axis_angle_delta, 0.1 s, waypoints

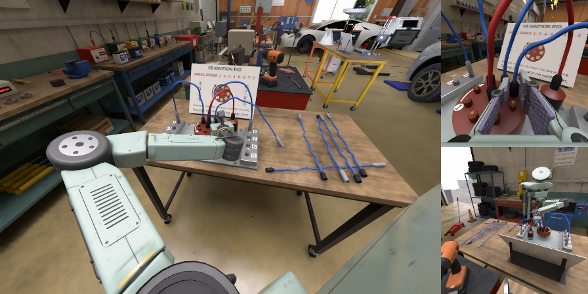R 766 -309 988, 95 -26 -17, -26 -97 3, 18. Base. Head -29 41. Camera 230 -40 1352, 66 -36 -66, -48 -88 0

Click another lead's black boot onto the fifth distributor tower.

position: 0.0 0.0 0.2; rotation: 0.14 0.99 -0.07 1.1; gripper: 0.0
base: 0.0 0.1 0.0
head: 0.8 0.1
